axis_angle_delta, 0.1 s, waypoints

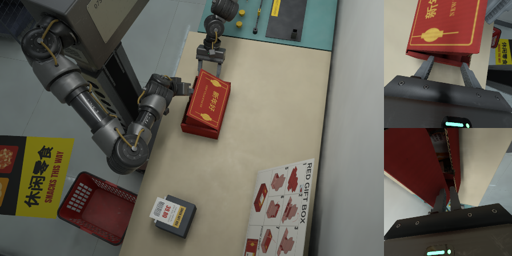R 357 -10 123, 23 53 -81, -90 -20 -39, 11. L 384 108 84, 12 -53 -84, -98 -22 0, 66. Base. Camera 776 -540 1288, -26 31 -91, 88 47 -9

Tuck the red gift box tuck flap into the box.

right position: -0.5 -0.2 -2.6; rotation: -0.16 -0.55 -0.82 0.5; gripper: 1.2
left position: 0.1 0.1 -0.8; rotation: 0.99 0.15 0.07 1.1
base: -0.1 0.0 0.0
